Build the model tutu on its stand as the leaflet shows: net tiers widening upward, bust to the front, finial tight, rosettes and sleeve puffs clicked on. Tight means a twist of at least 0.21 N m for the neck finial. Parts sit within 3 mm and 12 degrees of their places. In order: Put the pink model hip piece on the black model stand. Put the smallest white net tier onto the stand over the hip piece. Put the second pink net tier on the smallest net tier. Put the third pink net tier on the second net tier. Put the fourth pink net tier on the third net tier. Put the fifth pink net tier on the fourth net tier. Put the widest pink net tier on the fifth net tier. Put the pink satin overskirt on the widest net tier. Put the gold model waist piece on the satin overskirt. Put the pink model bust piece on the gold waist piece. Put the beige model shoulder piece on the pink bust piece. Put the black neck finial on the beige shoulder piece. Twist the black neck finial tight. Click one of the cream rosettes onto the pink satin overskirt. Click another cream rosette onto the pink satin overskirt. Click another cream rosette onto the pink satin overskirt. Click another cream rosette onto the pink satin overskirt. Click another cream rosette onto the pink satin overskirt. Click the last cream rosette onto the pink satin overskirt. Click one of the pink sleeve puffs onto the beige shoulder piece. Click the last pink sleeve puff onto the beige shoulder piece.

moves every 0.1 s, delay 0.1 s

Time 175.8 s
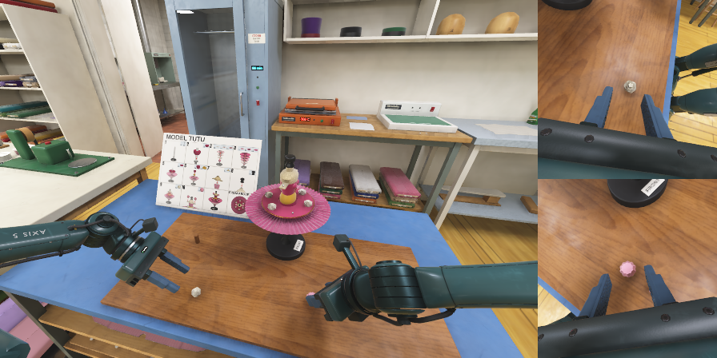C528 R529613324469582548584500554048e608535273 L450616333574567491488500401042e377545279

L521514494
L520514495e506502514
L513513497e506500512
L506510499
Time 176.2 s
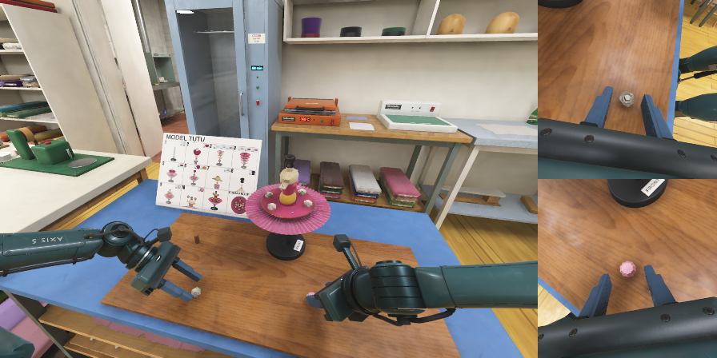C528 R529613324469582548584500554048e608535273 L458622331574567491488500401042e379546285

L501506500
hold
hold
L499503500500501501460
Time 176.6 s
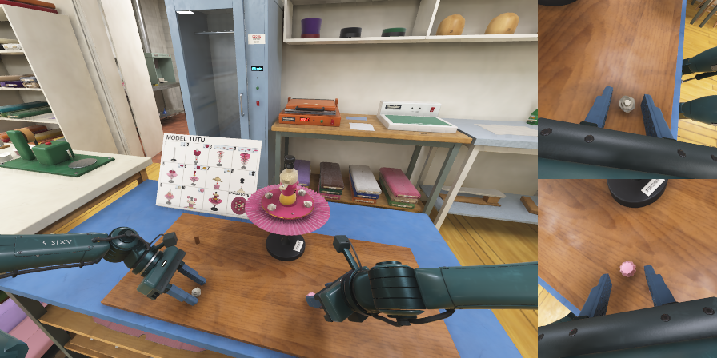C528 R529613324469582549584500554048e608535273 L459624331574566491488500401042e380547285

L499503499500500501460
L499503500500500501460
L498503499500500500467
hold
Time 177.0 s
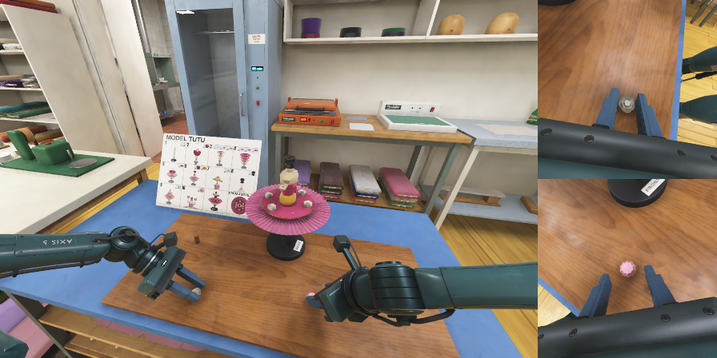C528 R529613324469582549584500554048e608535273 L459624331574566491487500401021e380547286

L499503500
L499500500
L501485501500498501500
L505468502500495501500
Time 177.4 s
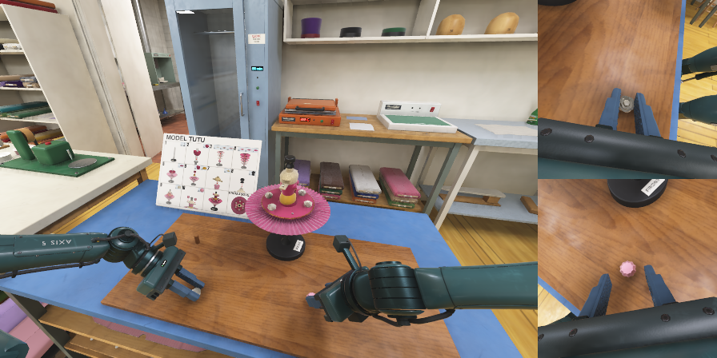C528 R529613324469582548584500554048e608535273 L459621331574566492489500401020e379546284

L512464503500490500500
L518469505500485499500
L520473506500482500500
L519475506500482500500
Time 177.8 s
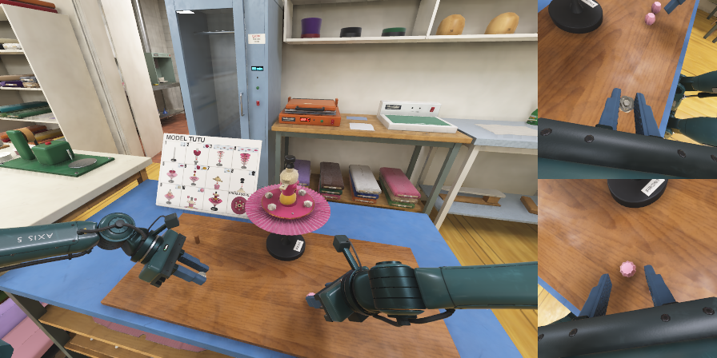C528 R529613324469582548584500554048e608535273 L466607332574567507510500400020e376544278

L520475506500482500500
L520475505500482500500
L521476506500482499500
L521478506499481499500
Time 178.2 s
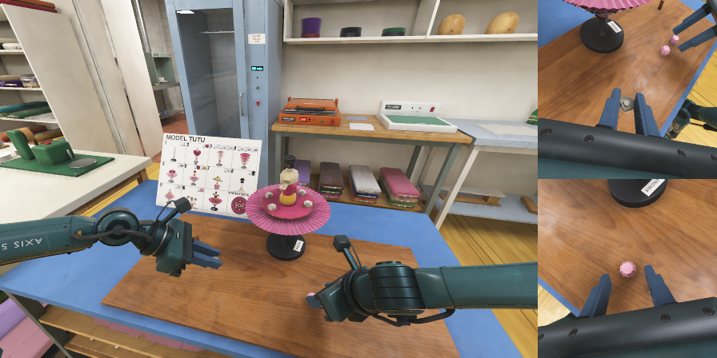C528 R529613324469582548584500554048e608535273 L475596335569567527536500407020e376544278

L522479507499481499500
L522481508500482500500
L522483509500482500500
Re499500500 L523483509500481499500e522493535
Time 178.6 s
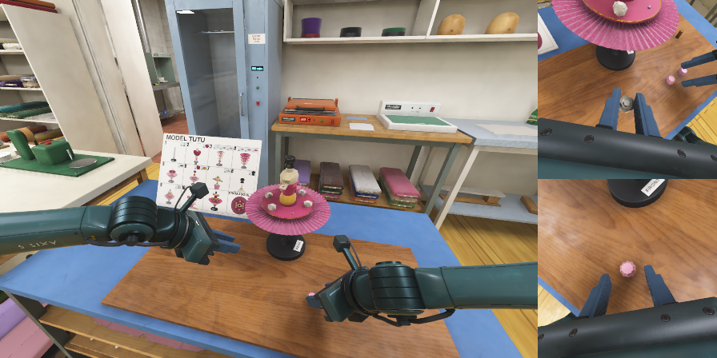C528 R529613324469582548584500554048e608535273 L483589338561567542557500418020e379543285

L524485509500481499500
L524486510500481500500
L525488510500481500500
L525489511500481499500
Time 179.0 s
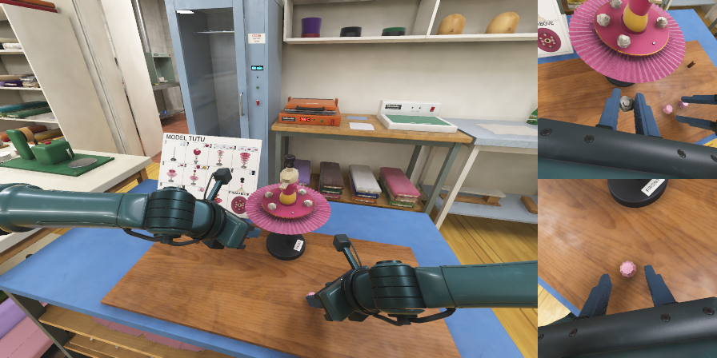C528 R529613324469582548584500554048e608534273 L494582342546567558578500437020e391539301

L525491511500482499500
L526493511499482500500
L526494511499482500500
L526494511500482500500e553491521
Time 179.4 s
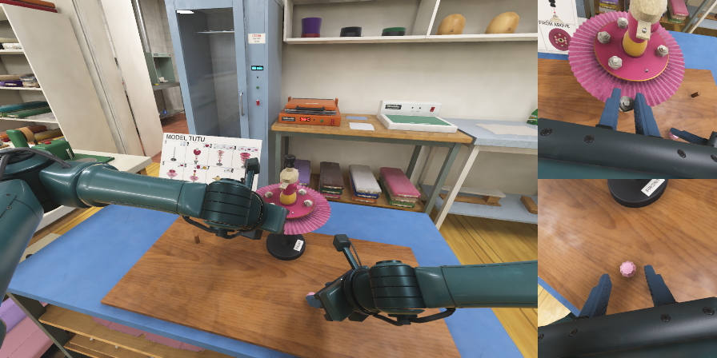C528 R529613324469582548584500554048e608534273 L505578347529567568592500462020e411537317

L526495511500482500500
L524495510500483500500
L514497505500490500500
hold
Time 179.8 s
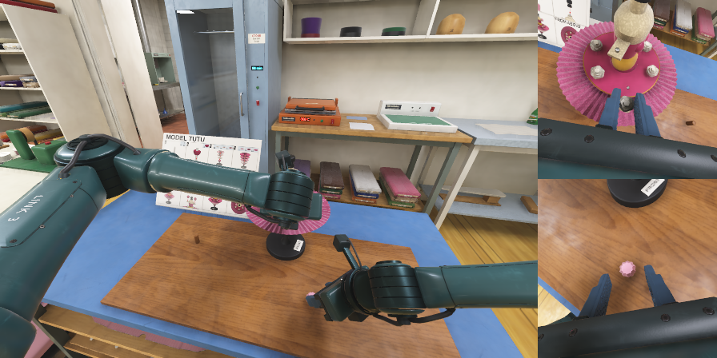C528 R529613324469582548584500554048e608535273 L515576352510567574599500487020e436534325

R499500500
hold
hold
L501504516
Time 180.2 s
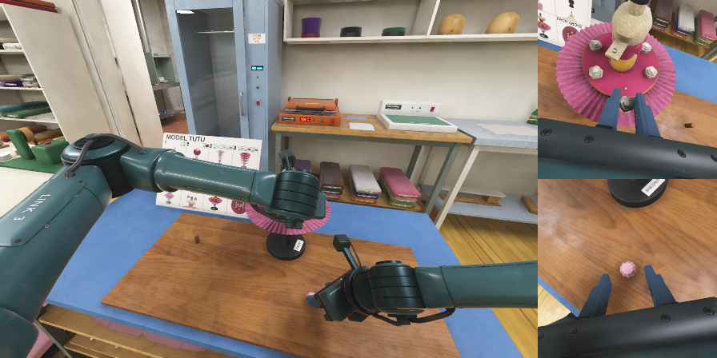C528 R529613324469582548584500554048e608535273 L515575352510567574599500487020e436534325

L501507529
L500507522
L500505508
L501505501
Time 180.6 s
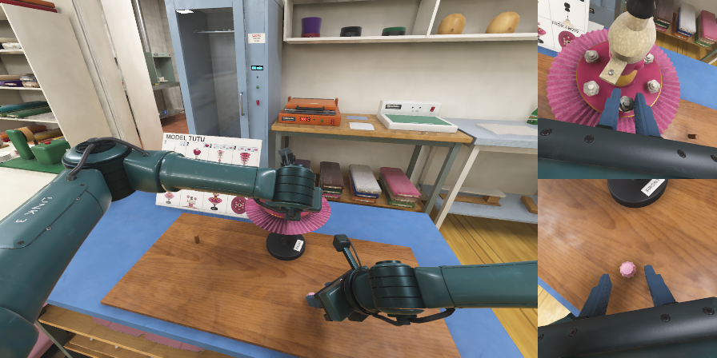C528 R529613324469582548584500554048e608535273 L516578360510567574599500487020e436536325

L501506501
L501507501
L501507501
L500505500
